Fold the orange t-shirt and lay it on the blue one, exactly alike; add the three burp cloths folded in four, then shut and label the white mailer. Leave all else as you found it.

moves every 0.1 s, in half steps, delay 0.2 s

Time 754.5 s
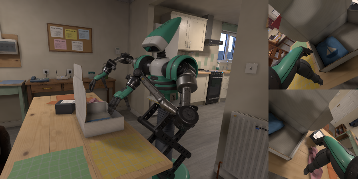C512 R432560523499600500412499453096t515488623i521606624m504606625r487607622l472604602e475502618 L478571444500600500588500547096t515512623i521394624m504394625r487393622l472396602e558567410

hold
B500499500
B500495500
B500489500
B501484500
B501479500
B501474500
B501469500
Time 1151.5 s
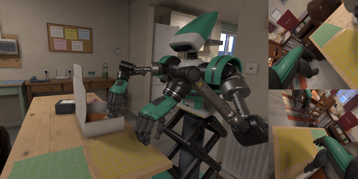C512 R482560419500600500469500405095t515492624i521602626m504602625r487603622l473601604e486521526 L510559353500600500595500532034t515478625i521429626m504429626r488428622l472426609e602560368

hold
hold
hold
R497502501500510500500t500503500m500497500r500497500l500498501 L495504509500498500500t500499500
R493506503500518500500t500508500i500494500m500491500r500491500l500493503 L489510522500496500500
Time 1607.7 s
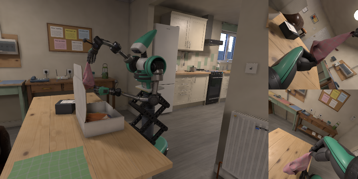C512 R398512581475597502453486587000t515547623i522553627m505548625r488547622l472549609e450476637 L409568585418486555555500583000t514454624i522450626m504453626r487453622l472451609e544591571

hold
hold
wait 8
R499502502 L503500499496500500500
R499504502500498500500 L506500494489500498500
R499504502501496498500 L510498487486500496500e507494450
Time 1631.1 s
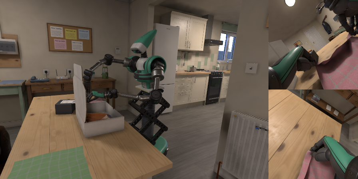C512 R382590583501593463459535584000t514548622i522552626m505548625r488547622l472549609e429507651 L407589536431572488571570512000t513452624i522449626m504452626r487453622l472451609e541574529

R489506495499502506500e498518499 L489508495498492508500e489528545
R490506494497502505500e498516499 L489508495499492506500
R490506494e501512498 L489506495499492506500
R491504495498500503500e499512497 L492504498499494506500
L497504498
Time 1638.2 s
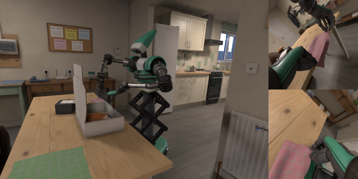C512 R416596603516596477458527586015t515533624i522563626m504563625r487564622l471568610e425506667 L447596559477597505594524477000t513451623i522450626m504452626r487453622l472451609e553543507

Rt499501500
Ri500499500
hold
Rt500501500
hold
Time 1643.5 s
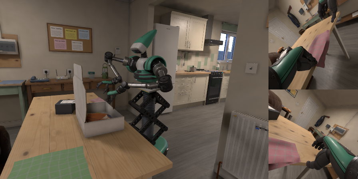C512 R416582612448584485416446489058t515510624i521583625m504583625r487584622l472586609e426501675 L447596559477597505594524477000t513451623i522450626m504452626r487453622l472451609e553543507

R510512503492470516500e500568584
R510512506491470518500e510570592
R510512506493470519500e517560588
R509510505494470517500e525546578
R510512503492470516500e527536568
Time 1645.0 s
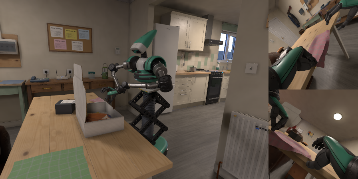C512 R427593609443552437465415461058t515510624i521583625m504583625r487584622l472586609e434535708 L447596559477597505594524477000t513451623i522450626m504452626r487453622l472451609e553543507

R530526467491500506500e513558471
R525520466494500506500e515550476
R521514469499504502500e514542481
R517508468501508498500e512534477
R515506467501508498500e507528469
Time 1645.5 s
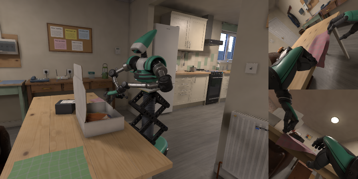C512 R435601600440545434470410467058t515510624i521583625m504583625r487584622l472586609e437550699 L447596559477597505594524477000t513451623i522450626m504452626r487453622l472451609e553543507

R512506468501508498500
R510504468504510498500
R507502469504508498500
R504500481
hold
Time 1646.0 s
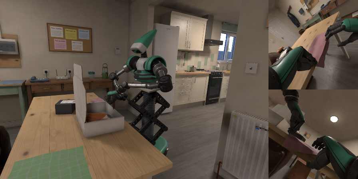C512 R438603592435547440466412468058t515510624i521583625m504583625r487584622l472586609e439559691 L447596559477597505594524477000t513451623i522450626m504452626r487453622l472451609e553543507

hold
hold
R494498494
R487498487
R482500484
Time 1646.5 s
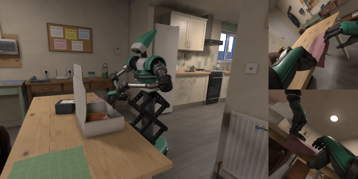C512 R438603589435547441465412468058t515510624i521583625m504583625r487584622l472586609e439560689 L447596559477597505594524477000t513451623i522450626m504452626r487453622l472451609e553543507

R480500483
R478498482e493496484
R477498479497502501500e494496482
R477500479e497498486
R478498482500500500500e497496489
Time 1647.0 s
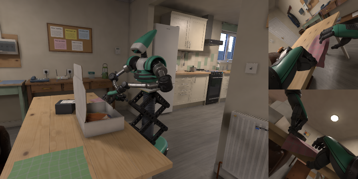C512 R433603585435547441465412468058t515510624i521583625m504583625r487584622l472586609e438559687 L447596559477597505594524477000t513451623i522450626m504452626r487453622l472451609e553543507

R482498484e495496492
R487498487
R492500493
hold
hold
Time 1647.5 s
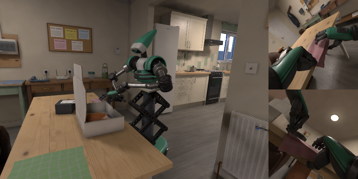C512 R428603580434547441465412469058t515510624i521583625m504583625r487584622l472586609e437559683 L447596559477597505594524477000t513451623i522450626m504452626r487453622l472451609e553543507

hold
R501498503t500505500i500495500m500495500r500495500l500494500
R501496503
R502492504t500505500i500495500l500494500
R505492503t500504500i500495500m500495500r500495500l500494500
R507492504t500504500i500495500m500495500r500495500l500494500
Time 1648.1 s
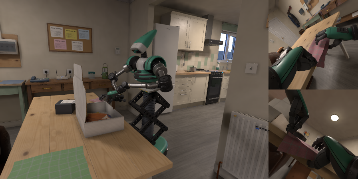C512 R428602580434547441465412469050t515514625i521579625m504579625r487580622l472581609e437559684 L447596559477597505594524477000t513451623i522450626m504452626r487453622l472451609e553543507

R505492503t500504500i500495500r500494500l500494500
R505490503t500504500i500495500m500496500r500494500l500494500
R503490502t500504500i500495500m500496500r500494500l500494500
R503492502t500504500i500495500m500496500r500494500l500495500
R503492502t500505500i500495500m500496500r500494500l501495500
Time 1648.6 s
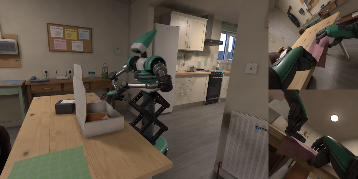C512 R429600581434547441465412469038t515519625i521572625m504573625r487572622l472572609e437558685 L447596559477597505594524477000t513451623i522450626m504452626r487453622l472451609e553543507

R503490502t500505500i500495500m500496500r500494500l501495500
R502490501t500505500i500495500m500496500r500494500l500495500
R502492501t500505500i500495500m500496500r500494499l500495500
R503494502t500505500i500495500m500496500r500494499l500496500
R502496501t500506500i500495500m500496500r500494500l500495500
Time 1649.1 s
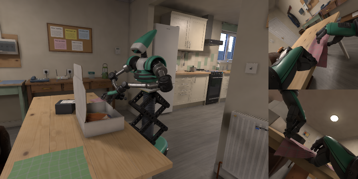C512 R430598582434547441465412469025t515526625i521565625m504567625r487563622l472564609e437557686 L447596559477597505594524477000t513451623i522450626m504452626r487453622l472451609e553543507

R502496501t500505500i500494500m500496500r500495500l500495500
Rt500506500i500494500m500496500r500495500l500495500
R500498500t500506500i500494500m500495501r500495500l500495500
Rt500507499i500494499m500495500r500495500l500495500
Rt500508499i500494499m500495500r500495500l500495500
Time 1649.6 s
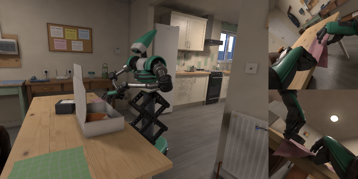C512 R430597582434547441465412469011t515532625i521556626m504561625r487555622l472557609e437557686 L447596559477597505594524477000t513451623i522450626m504452626r487453622l472451609e553543507

R500502500t500509499i500495499m500494499r500495500l500495500
R500504500i500496500m500495500r500496500
Rt500508499i500496499m500495500
Rt500509499m500495500
Rt500505499m500494500
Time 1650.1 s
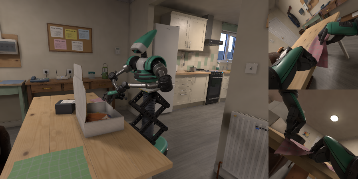C512 R431597582434547441465412469001t515537626i521551626m504553626r487548622l472550609e437557686 L447596559477597505594524477000t513451623i522450626m504452626r487453622l472451609e553543507

Rt500512496m501497498
Rt502527489i498486494m501492495
Rt504540480i497480491m501489493
R498500499t505543477i497477489m501488493
Ri498477489
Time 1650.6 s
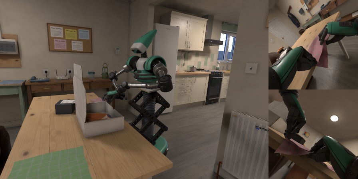C512 R431597582434547441465412469000t515537626i521551626m504552626r487547622l472549609e437557686 L447596559477597505594524477000t513451623i522450626m504452626r487453622l472451609e553543507

hold
hold
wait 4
L502500501
R497498498499504502500 L504500505
L506500506
